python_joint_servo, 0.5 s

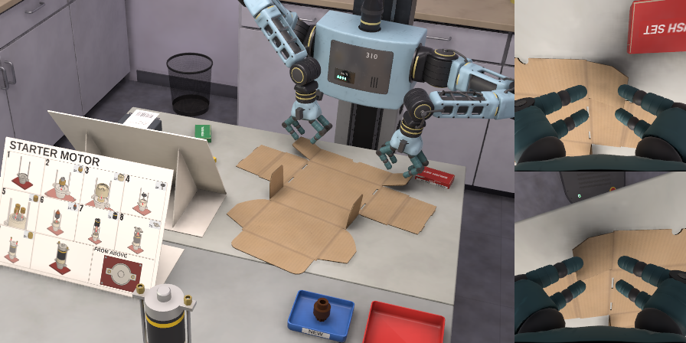R joints 146 23 -136 130 -52 45 168, 336 -71 47, 1 11 -99, 13 99 11, 39, tips 19 -27 112, 19 28 113, -19 28 113, -19 -28 112. L joints 96 69 -91 128 98 -87 -39, 372 214 46, -2 -11 -99, 13 99 -11, 35, tips 19 28 114, 19 -23 111, -19 -23 111, -19 28 114. Torso joints 601. Base. Camera 2009 495 1124, -76 -33 -56, -42 91 3
right.servo_j([2.542, 0.406, -2.371, 2.267, -0.900, 0.789, 2.938])
right.gripper.move(0.039)
right.move_thumb(0.019, -0.027, 0.112)
right.move_index(0.019, 0.028, 0.113)
right.move_middle(-0.019, 0.028, 0.113)
right.move_ring(-0.019, -0.028, 0.112)
left.servo_j([1.670, 1.211, -1.583, 2.237, 1.717, -1.526, -0.673])
left.gripper.move(0.035)
left.move_thumb(0.019, 0.028, 0.114)
left.move_index(0.019, -0.023, 0.111)
left.move_middle(-0.019, -0.023, 0.111)
left.move_ring(-0.019, 0.028, 0.114)
torso.move(0.601)
base.move(0.000, 0.000, 0.000)

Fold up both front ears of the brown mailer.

right.servo_j([2.470, 0.610, -2.550, 2.398, -1.175, 0.541, 2.945])
right.gripper.move(0.040)
right.move_thumb(0.019, -0.028, 0.112)
right.move_index(0.019, 0.029, 0.113)
right.move_middle(-0.019, 0.029, 0.113)
right.move_ring(-0.019, -0.028, 0.113)
left.servo_j([1.539, 1.378, -1.617, 2.182, 1.776, -1.312, -0.932])
left.gripper.move(0.040)
left.move_thumb(0.019, 0.028, 0.112)
left.move_index(0.019, -0.029, 0.113)
left.move_middle(-0.019, -0.029, 0.113)
left.move_ring(-0.019, 0.029, 0.112)
